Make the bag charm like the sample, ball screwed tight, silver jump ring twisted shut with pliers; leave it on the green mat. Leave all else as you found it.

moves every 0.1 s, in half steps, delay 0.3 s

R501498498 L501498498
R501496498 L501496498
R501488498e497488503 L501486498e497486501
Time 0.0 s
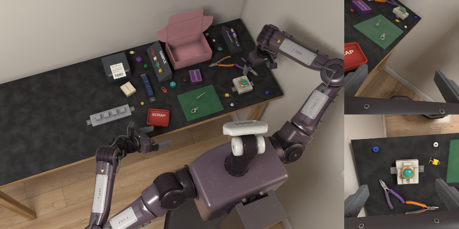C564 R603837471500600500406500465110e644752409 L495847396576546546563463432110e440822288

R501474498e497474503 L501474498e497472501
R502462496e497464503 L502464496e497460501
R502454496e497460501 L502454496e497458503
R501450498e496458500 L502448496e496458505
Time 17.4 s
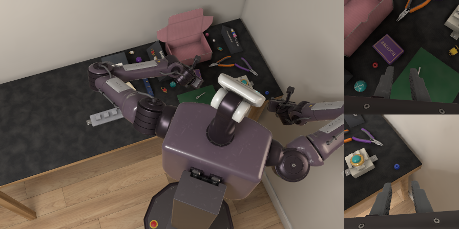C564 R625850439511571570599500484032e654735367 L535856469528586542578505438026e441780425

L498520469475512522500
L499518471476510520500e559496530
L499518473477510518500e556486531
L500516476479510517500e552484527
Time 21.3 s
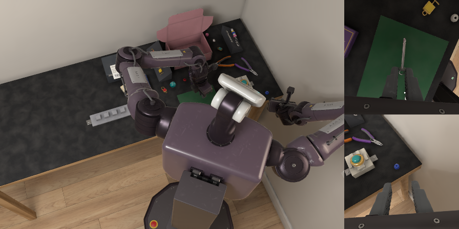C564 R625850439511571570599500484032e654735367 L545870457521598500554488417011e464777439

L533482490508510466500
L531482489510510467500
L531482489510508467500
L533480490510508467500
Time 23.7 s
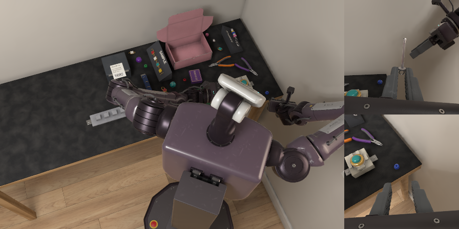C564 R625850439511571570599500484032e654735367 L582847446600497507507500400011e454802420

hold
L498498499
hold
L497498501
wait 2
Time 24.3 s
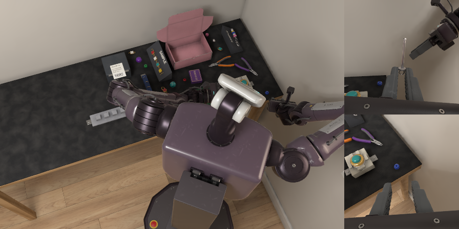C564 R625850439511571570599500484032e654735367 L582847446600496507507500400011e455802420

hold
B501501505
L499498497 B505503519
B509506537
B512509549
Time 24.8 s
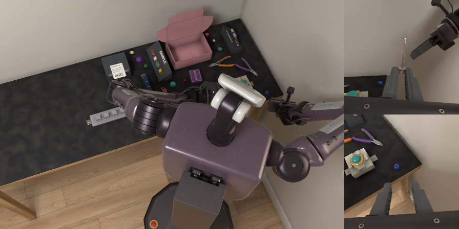C564 R625850439511571570599500484032e654735367 L582847446600496507507500400011e455802420

B513510553
B512509547
L499496493500500500500 B509506534
B504503516
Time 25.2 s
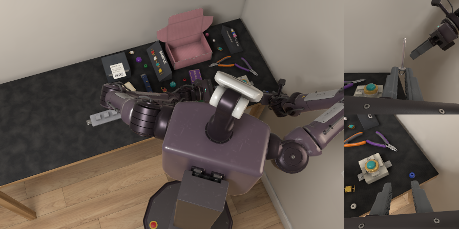C564 R614850452504571570600500494032e649735383 L570847454598496517517500401011e445802416

B500500506
L507498494 B500498509
B502497519
B504496528
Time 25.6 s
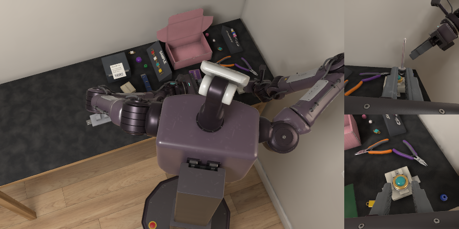C564 R598850465497571570600499505032e642735400 L554847463596496527527500404011e435802410

B506496536
B507495544
B508494551
B508493557
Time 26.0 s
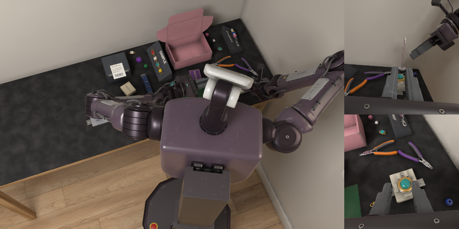C564 R592850470492571570599500512032e638735411 L549847464594496534534500406011e432802404

B509493562
B510492568
B511492572
B511492575
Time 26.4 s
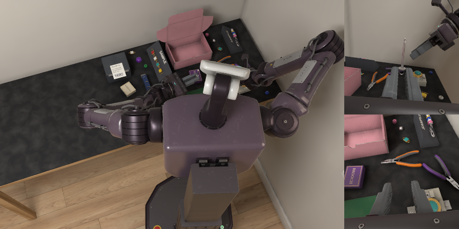C564 R573850482480571568596500528032e628735432 L532847469587496549549500413011e426802389

B511491577
B512491579
B512491580
B512491580
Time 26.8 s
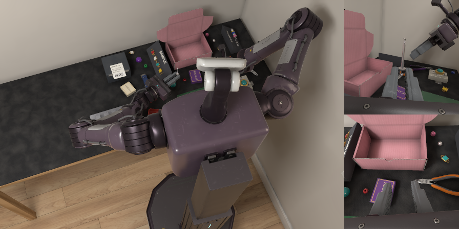C564 R549851491467571562589500546032e615735451 L510847471576496565565500424011e423802374

B511491578
B511492576
B511492573
B510492569
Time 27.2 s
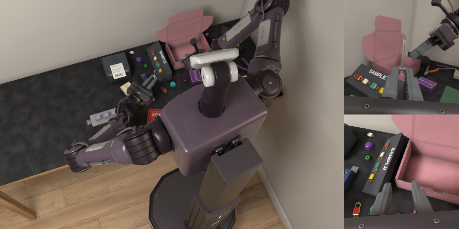C564 R516850496453571552574500567032e590735473 L484847467557496582582500443011e424802351

B509492565
B509493559
B508494553
B506495546
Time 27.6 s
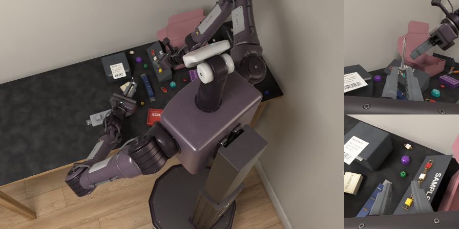C564 R486851493442571540557500582032e563735488 L461847457537496593593500463011e429802331

B505495540
B505496532
B504497523
B502498515
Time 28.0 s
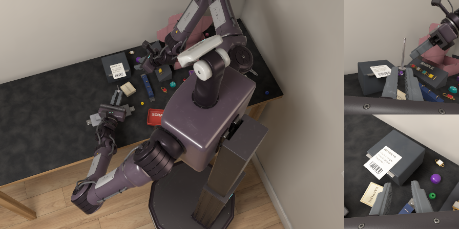C564 R462851486436571529541500591032e538735495 L445847446520496598598500480011e437802315

hold
hold
hold
hold
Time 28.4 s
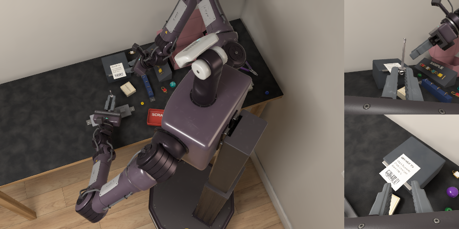C564 R455851483434571525536500593032e531735496 L440847442513496599599500486011e439802312

hold
R527498503499496497497e536506513
R554496506499490493500e568502519
R576494511499486493500e575488513
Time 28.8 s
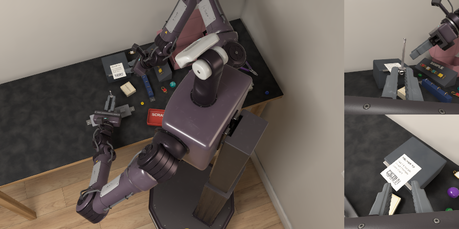C564 R455850483434571525535500594032e531735496 L440847442513496599599500487011e439802311

R590494513500484491500
R596494511498482490500
R596496511496480489500
R596494511498482488500e556458481
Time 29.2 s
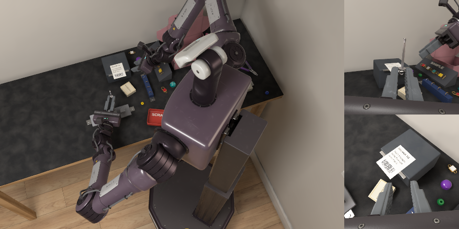C564 R468850485436574519528499596029e548732499 L440847442513496599599500487011e439802312

R597494512498482488500e530450476
R599496512498482488500e517450475
R599496512498482488500e506454476
R599496512498482488500e497458477
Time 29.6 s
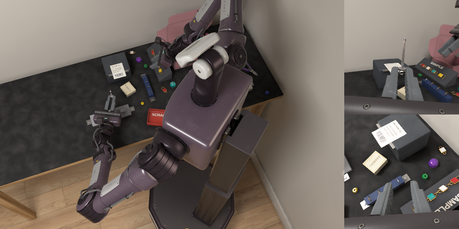C564 R486849487439579510515499599029e561726497 L440847442513496599599500487011e439802312

R600494515498482488500e499464478
R600494515498482488500e518474479
R597494512498482488500e518478484
R596496509498482488500
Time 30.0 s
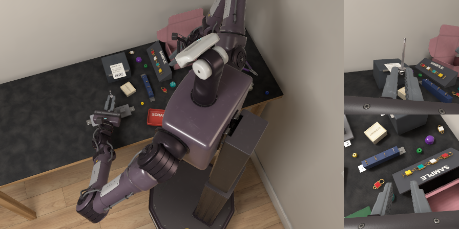C564 R508848490446584500501500600029e563716491 L440847442513496599599500487011e439802312

R589496510498484488500
R552496505499490493500
R517498501
hold
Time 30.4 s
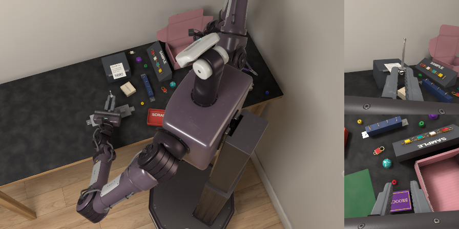C564 R530847494453588492487502599029e565710487 L440847442513496599599500487011e439802312

hold
hold
hold
R500498496
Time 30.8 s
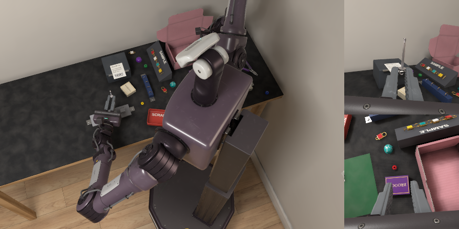C564 R537846495457589489482503598029e565709487 L440847442513496599599500487011e439802312

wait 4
R504498502
R507496509503500499500e506498496
R512494518505498498500e514496493
R517492525508498497500e522494490
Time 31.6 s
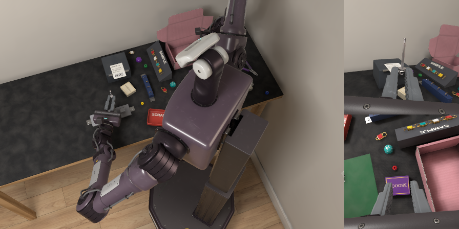C564 R537846495457590489482503598029e565709487 L440847442513496599599500487011e439802312

R523490532510500498500e529492489
R528488536511498496500e534494486
R533486540509498493500e538494482
R537486545511500494500e544496480
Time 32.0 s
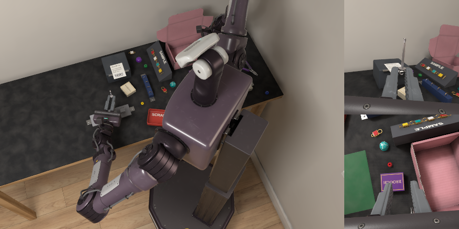C564 R540845500458591493482499598029e569708484 L440847442513496599599500487011e439802312

R542486544511500494500e548500479
R546486544509500495500e553502479
R550486541507502494500e556506476
R550488535507502494500e557512474
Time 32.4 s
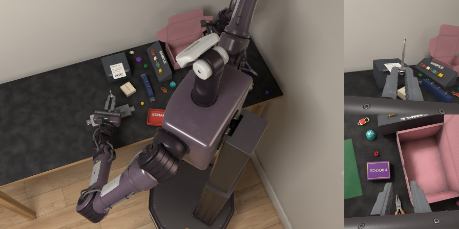C564 R546843508461592499481493598029e576707481 L440847442513496599599500487011e439802312

R550490530504502495500e557516474
R551492524502504496500e556522476
R547496518e553526477
R543500512499502497500e553532479
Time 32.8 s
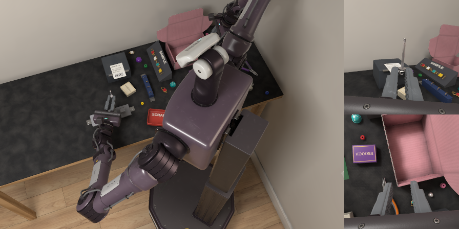C564 R557840518465594505481488597029e589708476 L440847442513496599599500487011e439802312

R540504504496502498500e550536480
R533506499495502502500e545538482
R527508494492502503500e539542484
R521510492492502503500e536542487
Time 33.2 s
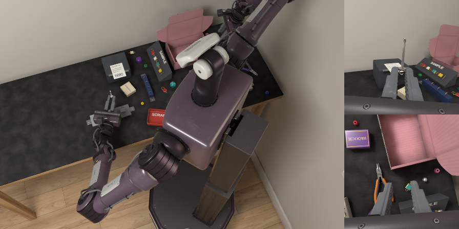C564 R567840523467594506483488598029e601714470 L440847442513496599599500487011e439802312

R514512487491500505500e531542489
R508512486491500505500e525540493
R505510485491500505500e522538494
R502508486492498508500e519538495
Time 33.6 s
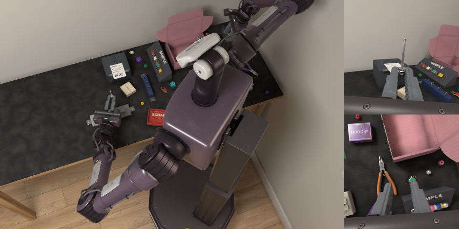C564 R573842523465594501485493599029e611723466 L440847442513496599599500487011e439802312

R499508487492498508500e513534499
R497506488493498506500e508528501
R497504488494498504500e506522502
R496502489497498503500e507518499
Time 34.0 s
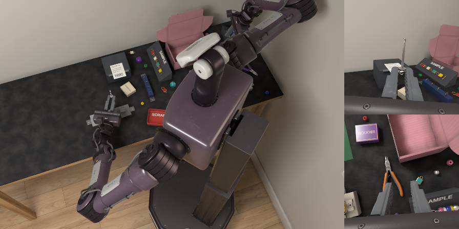C564 R574845520460591494484499599029e617733464 L440847442513496599599500487011e439802312

Re504514500
R500500496499500502500
hold
hold
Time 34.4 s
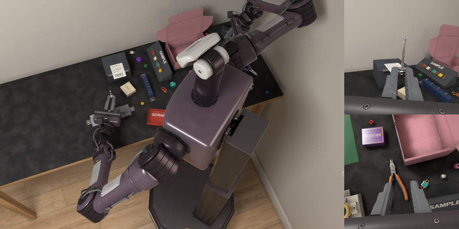C564 R573846518457590490483503598029e618737463 L440847442513496599599500487011e439802312

hold
R498508519
R498518540
R497524551
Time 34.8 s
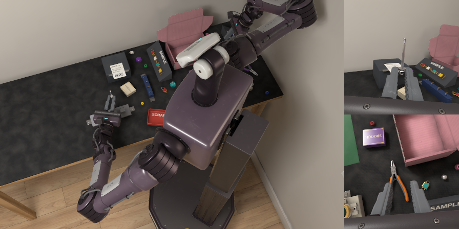C564 R573846518457589490483503598029e618737464 L440847442513496599599500487011e439802312

R498524556
R495522557
R492520553501500498500
R488516554
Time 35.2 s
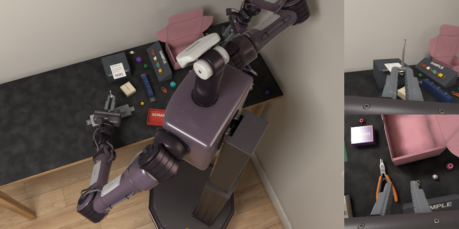C564 R573851527456589489483503598029e615741471 L440847442513496599599500487011e439802312

R485514555
R482512556
R478510556
R477510553
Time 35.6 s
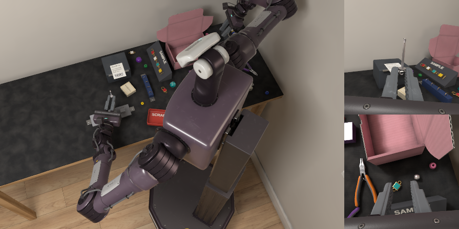C564 R571856540457590489482503598029e607747481 L440847442513496599599500487011e439802312

R477514547
R479522534
R477530523
R477538508
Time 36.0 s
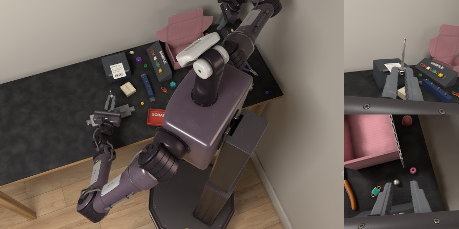C564 R565859554457590489482503598029e593757492 L440847442513496599599500487011e439802312

R480540496
R483534493
R485526494
R493514495
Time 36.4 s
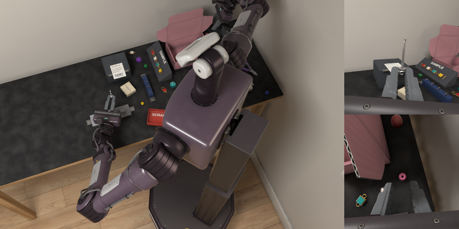C564 R560867558457590489482504598029e587762495 L440847442513496599599500487011e439802312

hold
hold
hold
hold
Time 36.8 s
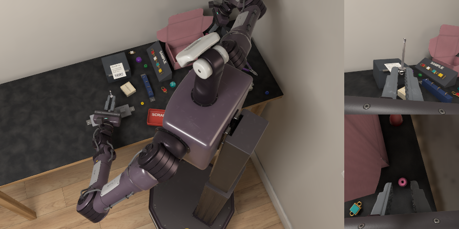C564 R558872557457590489482503598029e585765496 L440847442513496599599500487011e439802311

R493510497
R487522494
R487526494
R489526495
R487524494
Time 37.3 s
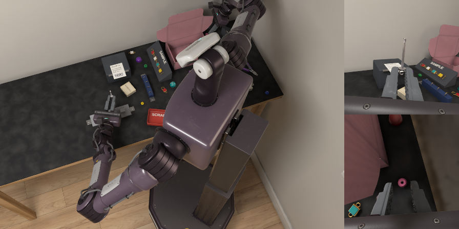C564 R557874557457590489483503598029e584766496 L440847442513496599599500487011e439802312

R490520493
R493510495
hold
hold
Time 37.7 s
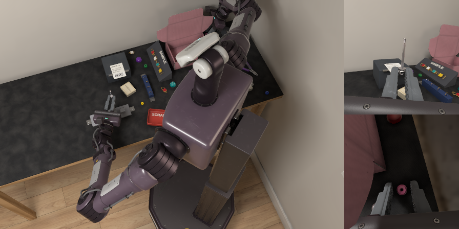C564 R554880556457590489482503598029e581771496 L440847442513496599599500487011e439802312

hold
hold
R502496496
hold
R501496498
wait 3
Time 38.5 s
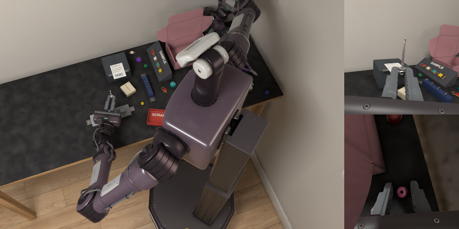C564 R554880556457590490483503598029e581771496 L440847442513496599599500487011e439802312

R502498496500500500496
hold
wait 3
R500496496500500500496
hold
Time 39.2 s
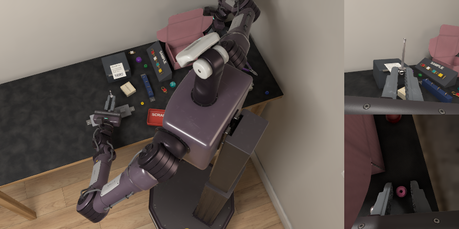C564 R554880556457590489483503598025e580771496 L440847442513496599599500487011e439802312

R502498496500500500496
hold
R500498496500500500496
hold
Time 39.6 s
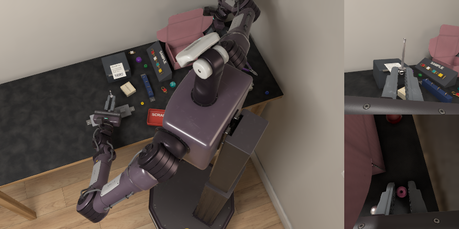C564 R554880556457590489482503598017e580771496 L440847442513496599599500487011e439802312

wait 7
R508484497
R515466500
R525448502
R530438500
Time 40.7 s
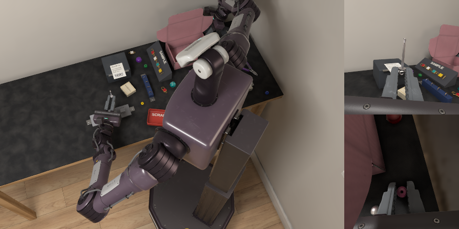C564 R554880556457590489482504598017e581770496 L440847442513496599599500487011e439802312

R535432494
R536430483
R535436460
R531448439
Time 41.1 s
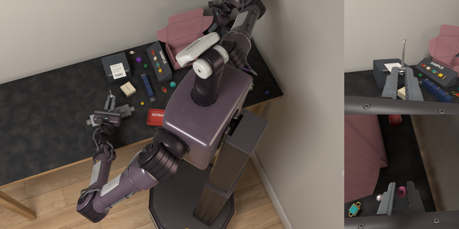C564 R560869557457590490483503598017e588762495 L440847442513496599599500487011e439802312

R520458424e565452450
R506466415e565458445
R481472418e550472450
R457474427e535482460
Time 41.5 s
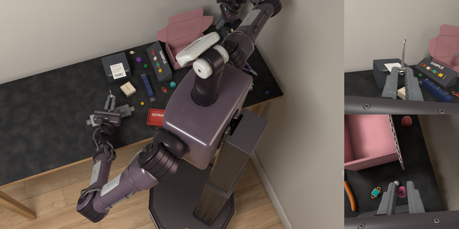C564 R566857550457590489483503598017e599753489 L440847442513496599599500487011e439802312

R436476437e519488476
R422476444e513492484
R417476445
R415474444
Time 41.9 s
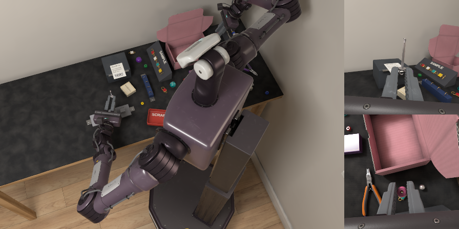C564 R563851532457590490483503598017e611745477 L440847442513496599599500487011e439802312

R416476442
R416476442
R417476445e495514511
R418476443502502501500e493520512
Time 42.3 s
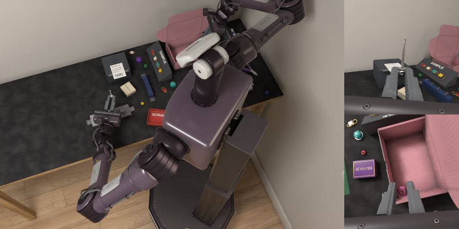C564 R544846520457590489483503598017e613744474 L440847442513496599599500487011e439802312

R417476440501504503500
R420476439
R420478439502504501500
R420478439
